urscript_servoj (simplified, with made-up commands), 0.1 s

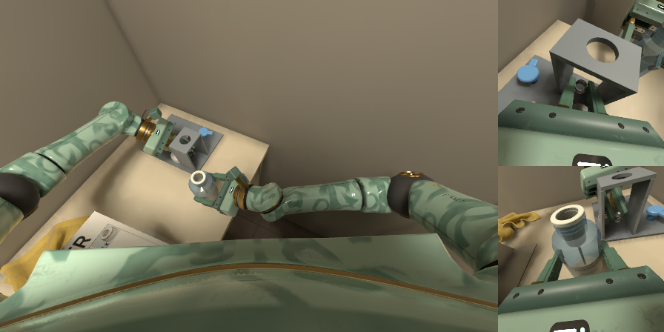R joints 43 24 -96 105 -15 -28 72, 325 118 63, 36 86 -37, 92 -39 0, 68. L joints 47 40 -59 66 141 -88 -73, 460 181 53, -18 -79 -59, -98 22 0, 22. Torso joints 389. Base. Camera 113 -3 587, 47 -2 -88, -4 -100 0
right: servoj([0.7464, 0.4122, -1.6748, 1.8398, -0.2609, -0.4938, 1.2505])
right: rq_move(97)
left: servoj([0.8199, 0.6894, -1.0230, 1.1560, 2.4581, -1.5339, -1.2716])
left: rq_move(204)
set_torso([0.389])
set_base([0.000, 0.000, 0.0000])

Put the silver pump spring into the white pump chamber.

right: servoj([0.7459, 0.4118, -1.6745, 1.8386, -0.2612, -0.4930, 1.2508])
right: rq_move(111)
left: servoj([0.8599, 0.7302, -1.0095, 1.1518, 2.5195, -1.6142, -1.2368])
left: rq_move(218)
set_base([0.000, 0.000, -0.0002])
